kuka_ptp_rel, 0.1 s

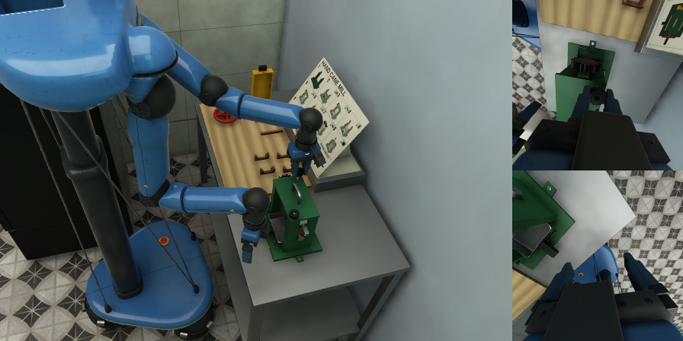R joints 40 -12 123 0 -111 0, 290 -390 143, 0 0 -100, -64 -77 0, 94. L joints -45 53 44 0 -97 128, 522 -234 239, -1 0 -100, 99 -12 -1, 28. Torso joints 746. Base. Camera -37 -1017 1253, 31 61 -73, 92 -39 6

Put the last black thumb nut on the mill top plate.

L: PTP_REL {A1 0.05, A2 0.09, A3 -0.72, A4 0.01, A5 0.64, A6 -0.05}
L: GRIP(0.0)
